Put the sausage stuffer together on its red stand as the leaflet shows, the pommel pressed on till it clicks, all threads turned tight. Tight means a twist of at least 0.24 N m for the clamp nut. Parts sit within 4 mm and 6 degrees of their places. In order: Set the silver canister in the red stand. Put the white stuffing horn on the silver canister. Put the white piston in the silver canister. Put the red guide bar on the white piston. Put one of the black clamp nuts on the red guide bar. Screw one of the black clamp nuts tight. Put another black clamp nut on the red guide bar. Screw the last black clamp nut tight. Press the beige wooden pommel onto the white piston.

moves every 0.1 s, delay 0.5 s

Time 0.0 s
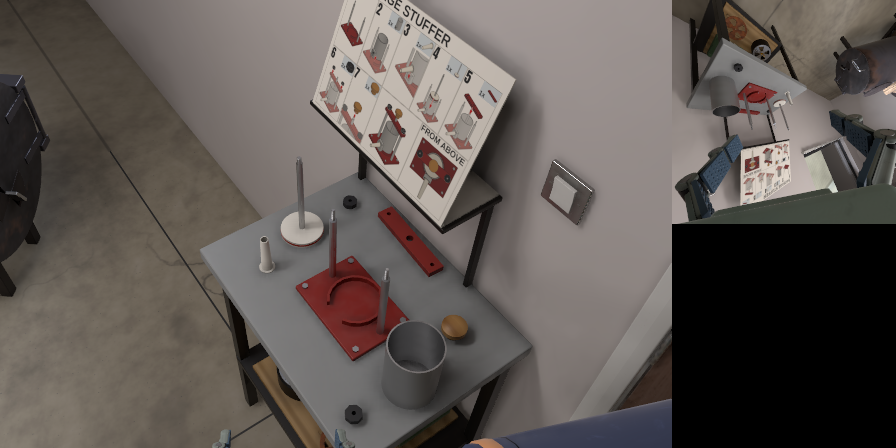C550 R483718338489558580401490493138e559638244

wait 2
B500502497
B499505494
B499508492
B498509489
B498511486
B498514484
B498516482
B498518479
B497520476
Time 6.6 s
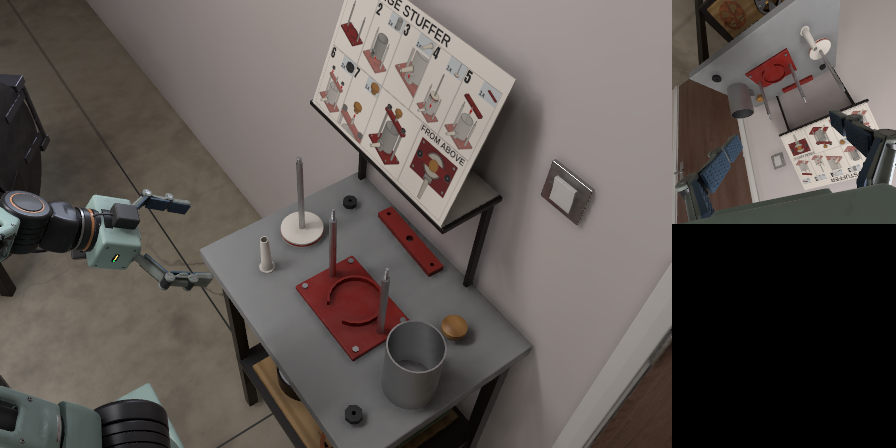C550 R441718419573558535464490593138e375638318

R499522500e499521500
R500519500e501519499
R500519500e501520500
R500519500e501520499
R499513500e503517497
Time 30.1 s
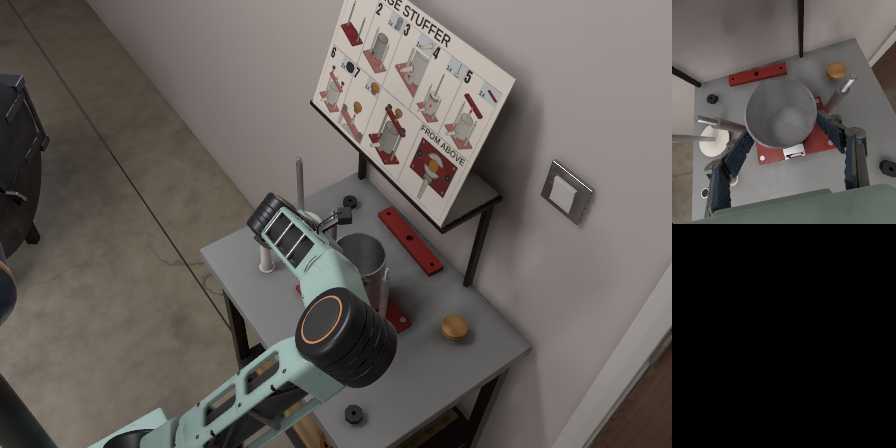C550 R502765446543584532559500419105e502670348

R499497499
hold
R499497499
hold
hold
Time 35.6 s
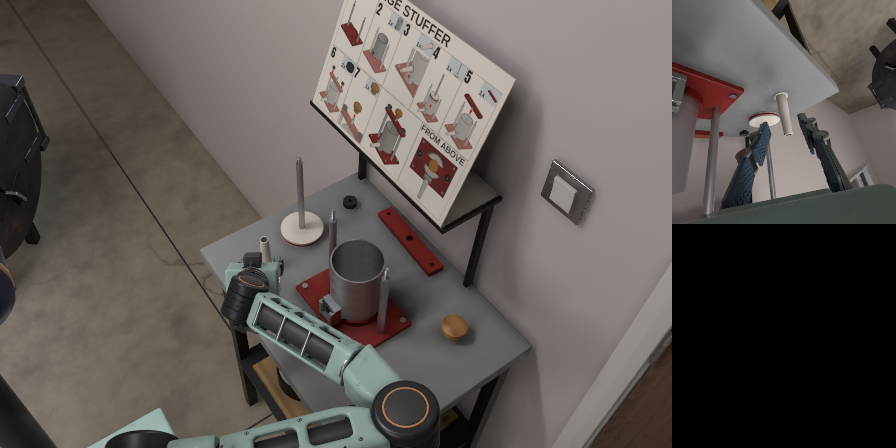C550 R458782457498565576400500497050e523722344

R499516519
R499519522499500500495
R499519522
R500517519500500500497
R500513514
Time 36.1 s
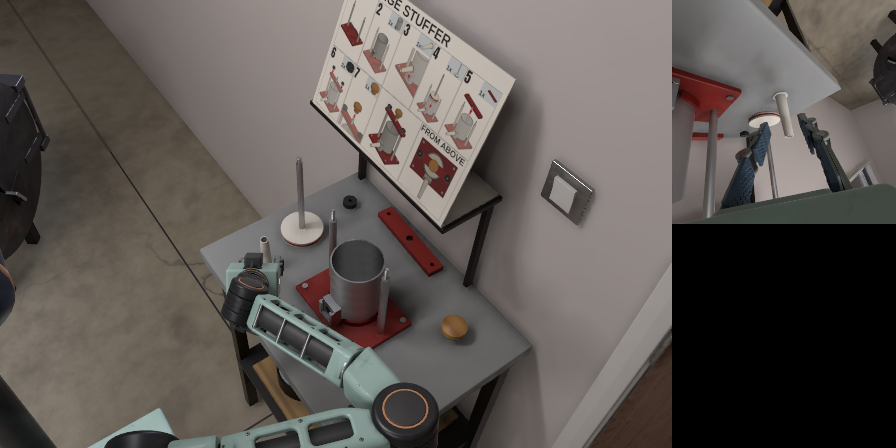C550 R458784460498564576400500498043e523724347

R500509510
R500505506
hold
hold
R500499500500500500465
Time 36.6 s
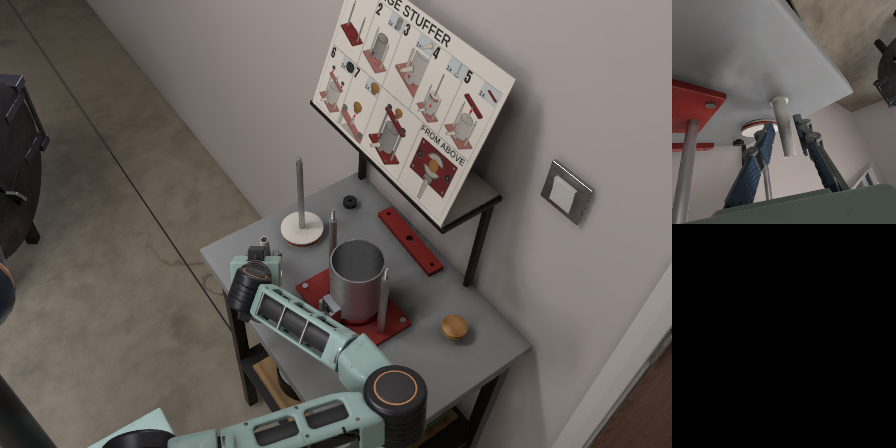C550 R458793470498565576400499498035e520730356

hold
hold
hold
hold
hold
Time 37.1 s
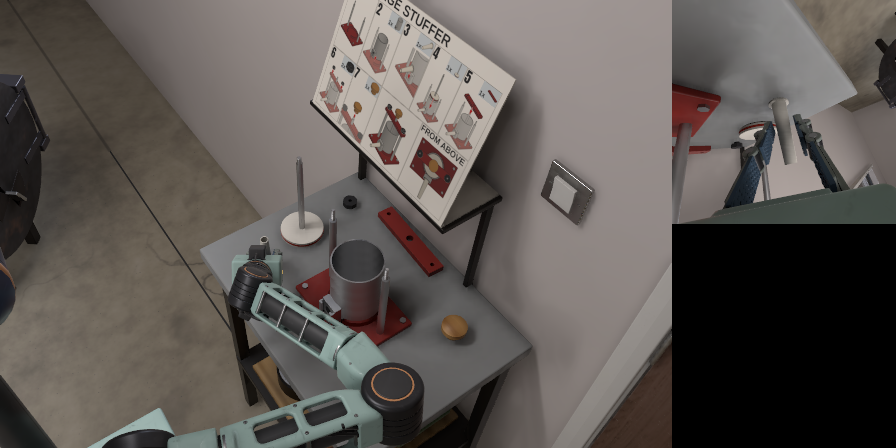C550 R458794472498565576400500498035e520731357

hold
hold
hold
hold
R501491499498496495500e500485502
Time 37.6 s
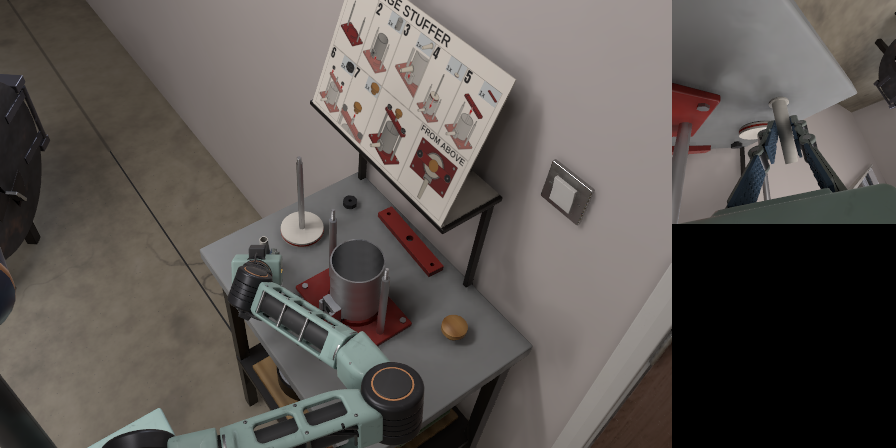C550 R458794472498565576400500498023e520731357

R501483496495490490500
R502482490491484484500
R504487484489479479500
R506491478488477477500e484433500
R507493474487477477500e481441498
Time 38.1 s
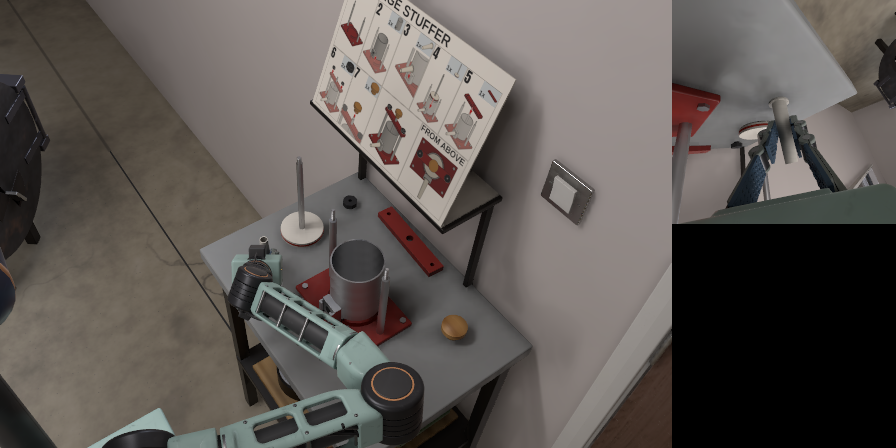C550 R458793472498566575400502495022e520729357

R508493471487476476500e478444496
R510492468487475475500e475447495
R512492466486475475500e475453494
R513493466486476475500e476461494
R513492467486475474500e476465494
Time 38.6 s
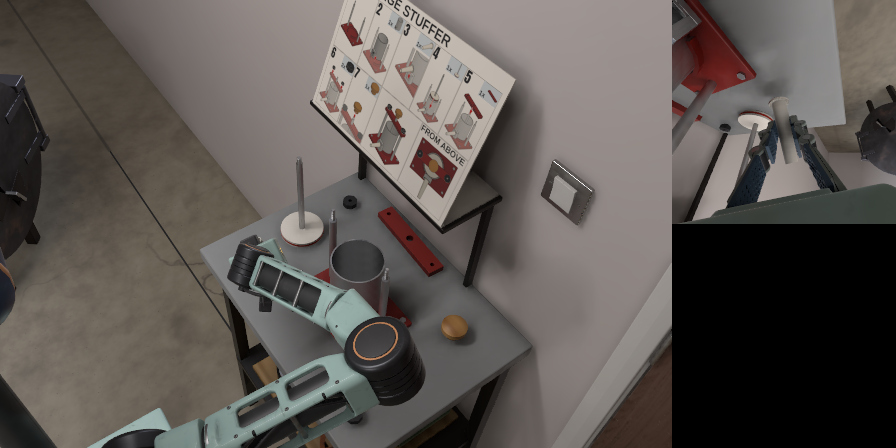C550 R461786462500579561416533457022e513696358

R513491468486476475500e476470495
R514492472486476476500e478475497
R514494475487476475500e479479500
R514496479487476476500e480483503
R514497483487477476500e482488507
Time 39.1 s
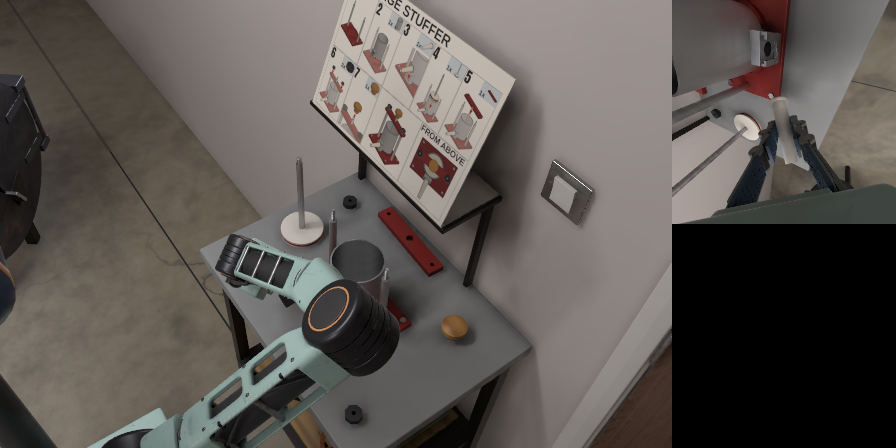C550 R467782444515588545468547418022e501672354

R516502488487477476500
R516507492488478477500
R515512498490481480500
R512514502493485485500
R507509503496492492500
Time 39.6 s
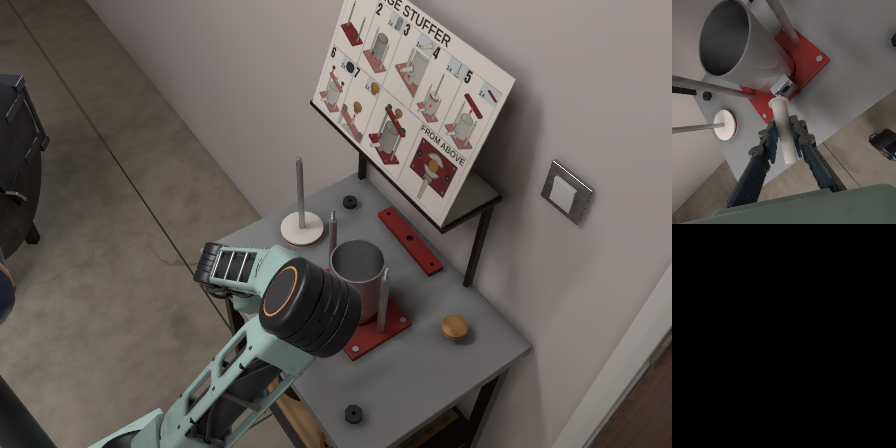C550 R475779432537586536527527408022e490661354

hold
hold
hold
R500504500
R500507500500501500500
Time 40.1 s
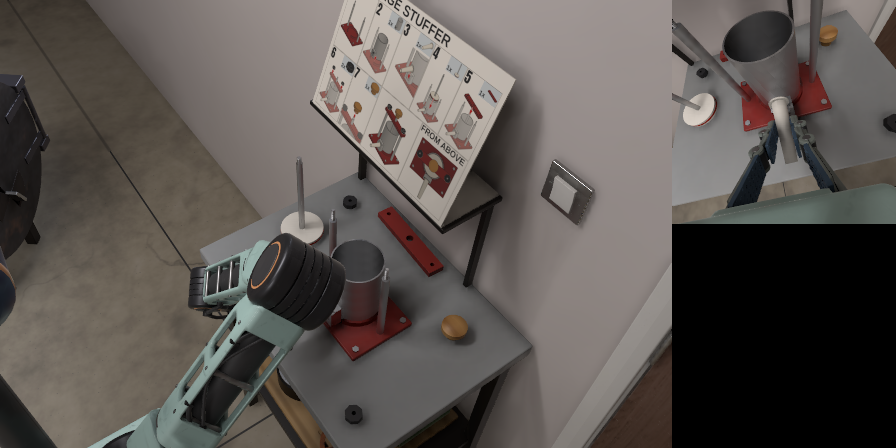C550 R482784431552577537559500419022e487664363

R501508501501501500500
R501507501e507509505
R502506501
R503506502
R501507501
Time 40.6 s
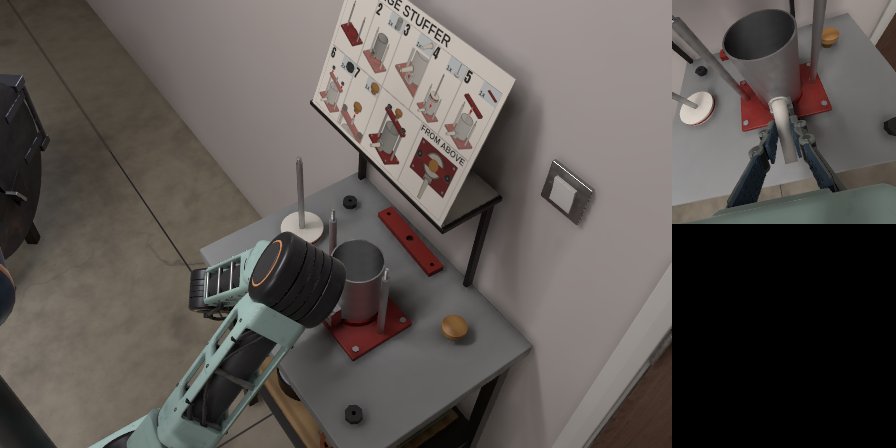C550 R482785430552577537558499419022e487665365

R501508501
R500511500
R500513500
R499515500
R499513499
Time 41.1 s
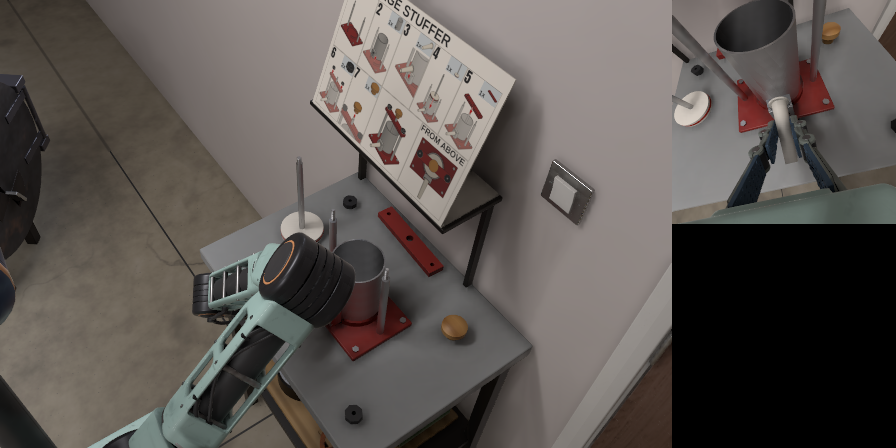C550 R483789431553576537558500418022e490669367

R500507499
hold
R499501500
hold
R499501500499500501520
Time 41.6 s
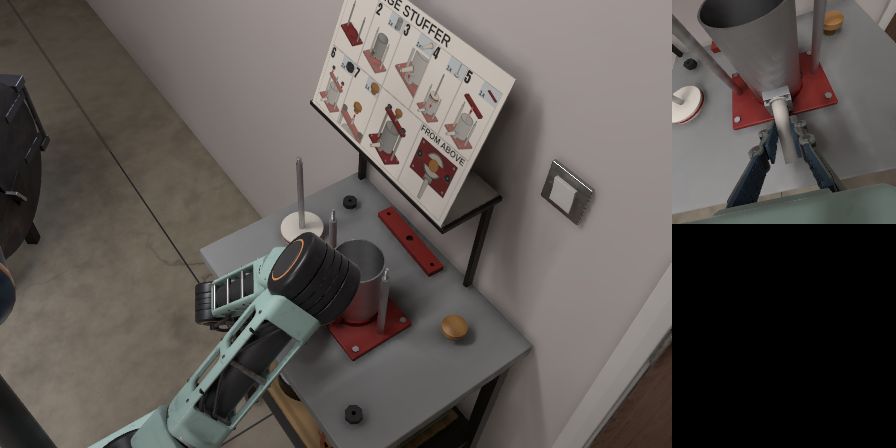C550 R483796431553576537558500418022e492674372

hold
R500501499500500500500
R500500500
R500500500
hold
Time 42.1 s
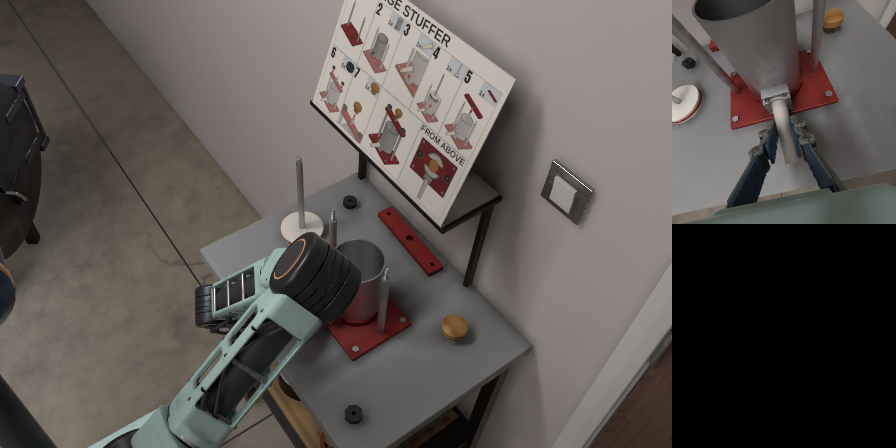C550 R483796431553576537558500418023e492675372

hold
hold
R497489498e498492493
R494478497e493482486
R493471498500498500500e488474481
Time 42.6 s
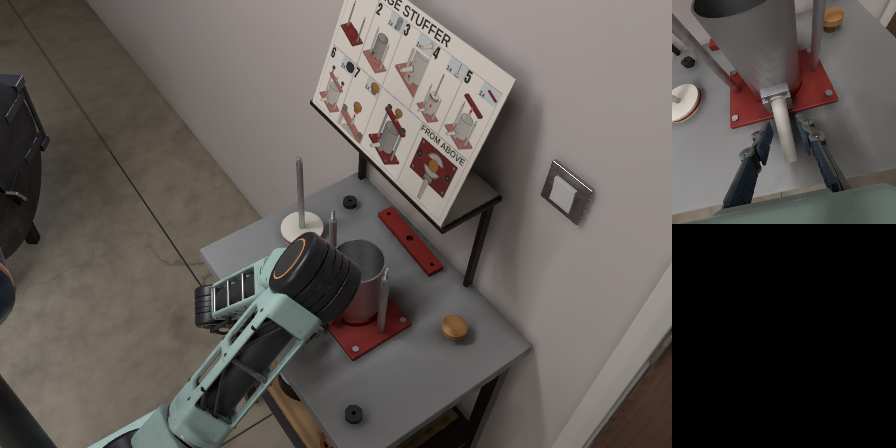C550 R483796431553576537558500418042e492675372

R493468503500495500500e486472478
R494464514501492499500e484472476
R493462525502489498503e483475477
R491460534502487498500e484478479
R490461537502486499500e486483484
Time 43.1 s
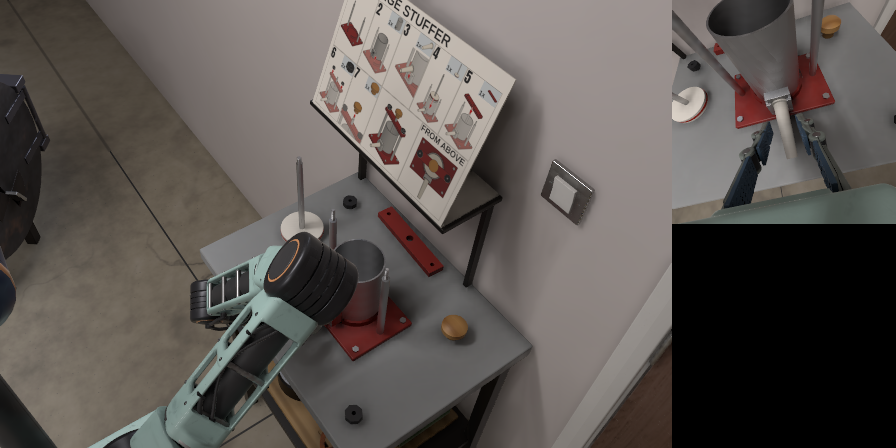C550 R481788430552576538559500419042e489668367

R489462540502487499500e488487488
R488463540502488498500e491492494
R488463542502488498500e494496498
R490464542502489499500e497499501
R493466543502491499500e501503506
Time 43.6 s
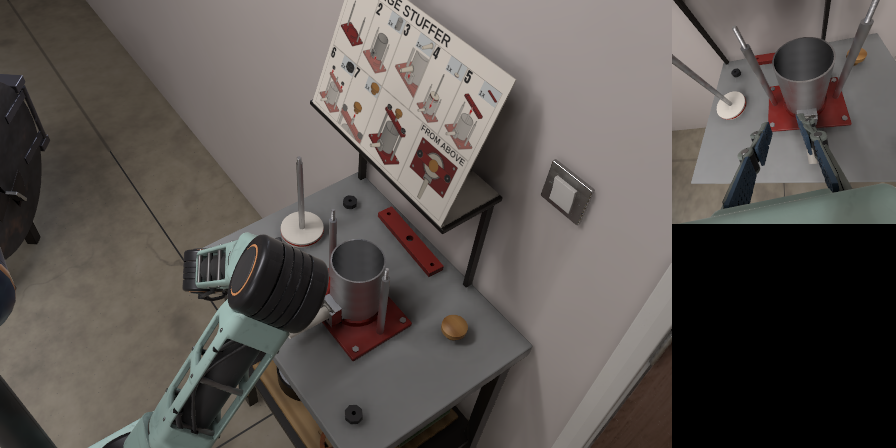C550 R476768444544574550574501433045e481655356

R494467544502491499500e504507511
R496476540501492499500e507510514
R500485536501493499500
R503496528502495499500
R504503521502496499500
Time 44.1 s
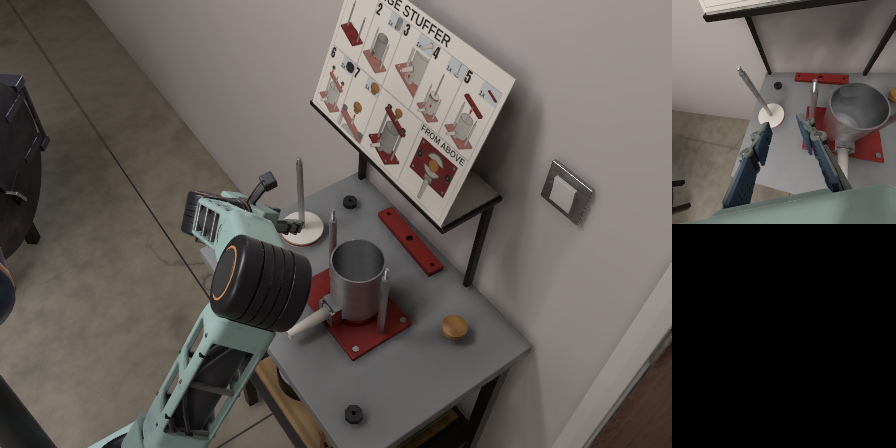C550 R470748467535572560586500450045e478654355

R503504511
R501501503501499500500
hold
hold
R502507506500500500497
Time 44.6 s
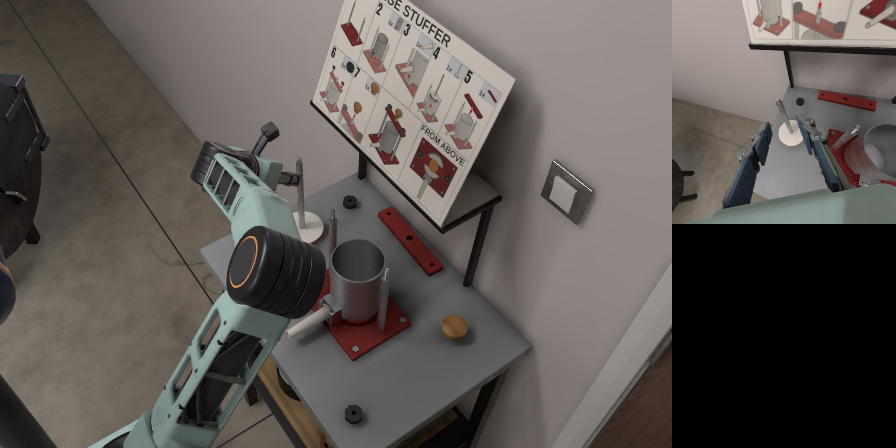C550 R470742484529571565592500460045e482660364

R505513512
R508519518500500500491
R509522520501500500486
R510523520
R509520518500500500497
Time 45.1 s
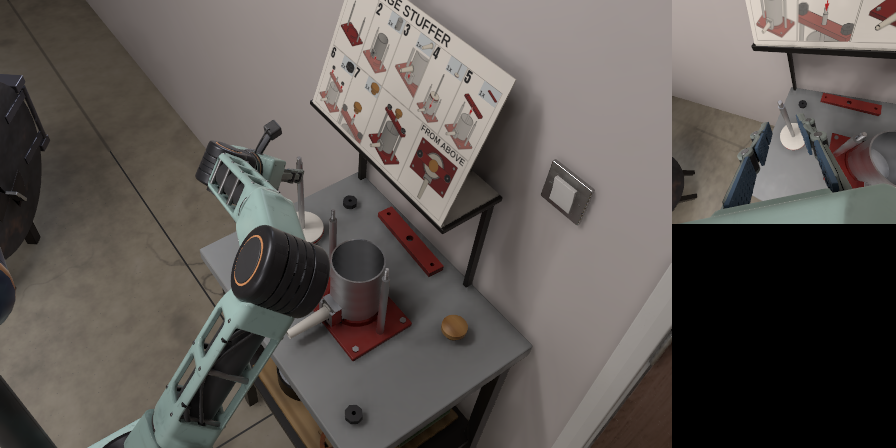C550 R470743486528570566592500461044e482661365

R506514514
R504510510
R503506505
hold
hold
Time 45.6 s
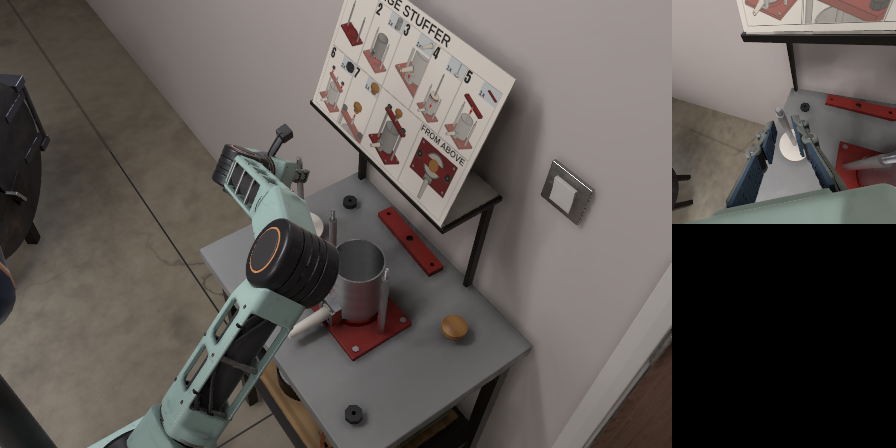C550 R475754496528570565592500460025e485671375

R499499499501500500475
Re503502499
R500500500500500500500
hold
hold
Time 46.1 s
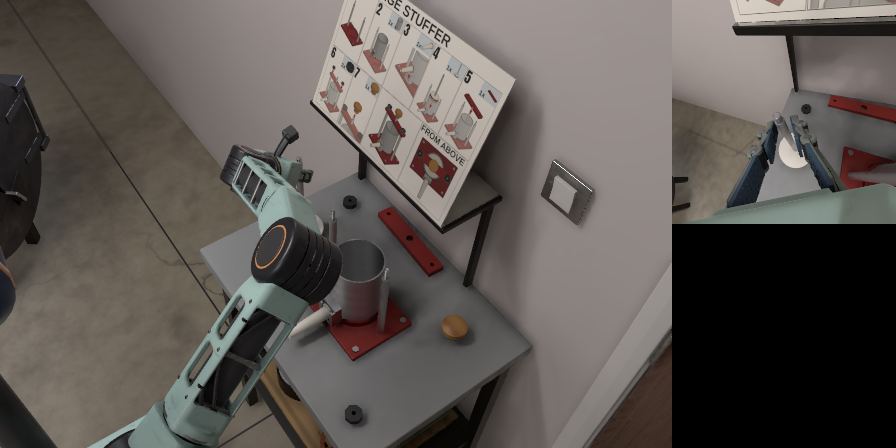C550 R476757499528570566592500461025e486673378

hold
hold
hold
R500490498
R499479495
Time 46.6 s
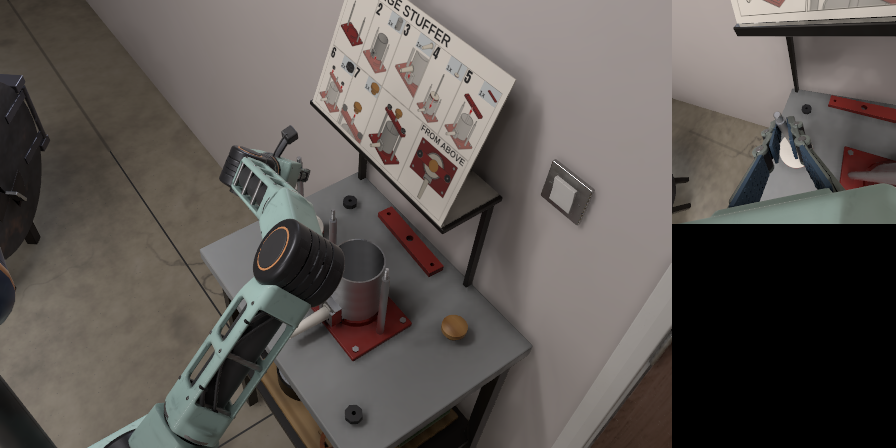C550 R476757499528570566592501461013e486674377

R497466488
R494461479501501500500
R493459471501502500500e491472469
R493459466500502499500
R494460463
